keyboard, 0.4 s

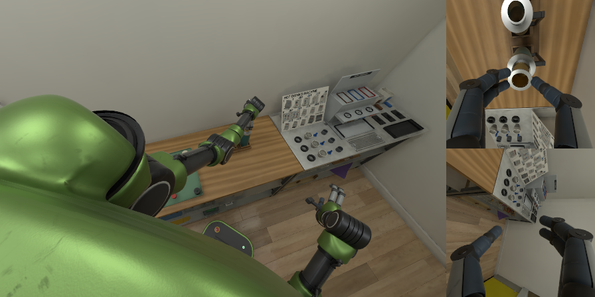R 436 625 168, 52 45 72, 26 -89 37, 62, tips 0 -40 146, 12 39 147, -12 39 147. L 163 765 667, 1 100 -4, -11 4 99, 33, tips 0 26 145, 12 -24 146, -12 -25 146. Base. Head 31 58. Camera 1008, 0 85 53, 100 0 0

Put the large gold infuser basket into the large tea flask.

L> f4 x15
